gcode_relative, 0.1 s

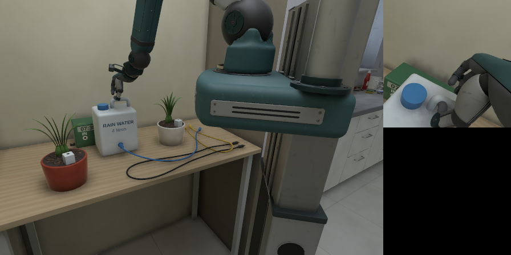R 562 -298 233, 33 6 -94, 61 -77 17, 22, tips 16 21 107, 17 72 107, 7 44 74. Base. Camera 89 574 466, 14 -92 -35, -99 -17 4

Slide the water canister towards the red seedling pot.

G91 G1 X-0.1 Y0.5 Z-4.3 A0.0 B0.0 C0.0 S19.4
M100 (thumb) -0.4 1.1 -0.5
M100 (index) 0.1 -2.1 -0.2
